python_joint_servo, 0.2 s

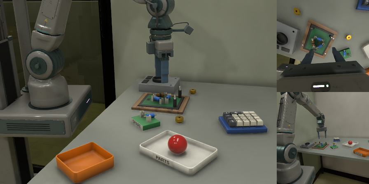R joints 5 15 -13 108 4 58 -36, 492 -124 107, 1 0 -100, 29 -96 0, 64. Torso joints 334. Camera 511 -1092 396, -9 94 -33, 100 9 -3
arm.servo_j([0.086, 0.254, -0.227, 1.880, 0.069, 1.005, -0.634])
arm.gripper.move(0.064)
torso.move(0.334)

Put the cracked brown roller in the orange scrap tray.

arm.servo_j([0.030, 0.239, -0.201, 1.940, 0.060, 0.963, -0.559])
